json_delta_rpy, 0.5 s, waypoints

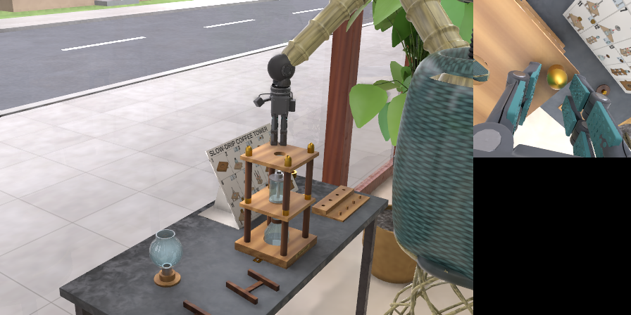R 630 -172 352, -1 0 -100, 44 -90 0, 39. Base. Camera -118 1305 919, 49 -79 -36, -85 -53 1

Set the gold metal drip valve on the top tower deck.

{"arm": {"position": {"x": 7.8, "y": -21.1, "z": 51.6}, "rotation": {"roll": 0.0, "pitch": 0.0, "yaw": -1.0}, "grip": 0.64}, "base": {"forward": -0.1, "left": 0.0, "turn_left": 0.0}}
